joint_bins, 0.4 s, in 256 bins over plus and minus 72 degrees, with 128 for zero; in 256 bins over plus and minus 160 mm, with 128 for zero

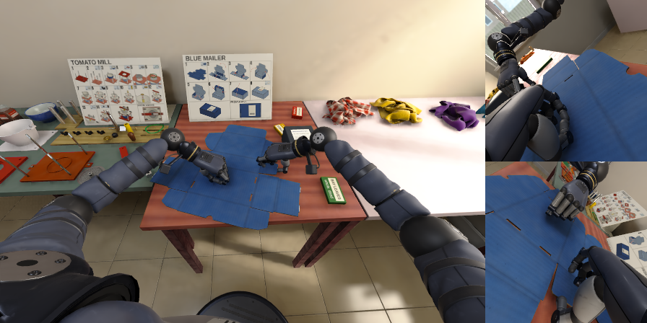R joints 60 16 -61 72 88 -63 -54, 579 41 13, 10 16 -98, -4 99 16, 27, tips 17 17 107, 16 76 108, 6 43 74, -10 40 66, -22 39 60. L joints 31 50 -33 96 103 -74 -67, 474 204 -1, 2 -24 -97, -2 97 -24, 0, tips 17 -41 103, 20 -52 107, 6 -44 68, -10 -41 61, -21 -41 55. Torso joints 611. Base. Camera 124 20 523, 66 19 -73, 28 -96 0

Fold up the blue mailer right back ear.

122 129 139 128 141 131 117 62 128 130 128 128 128 128 128 128 128 128 128 128 128 128 128 128 128 128 128 128 128 128 0 128 128 128 128 129 127 128 128 128 128 128 128 128 128 128 128 128 128 128
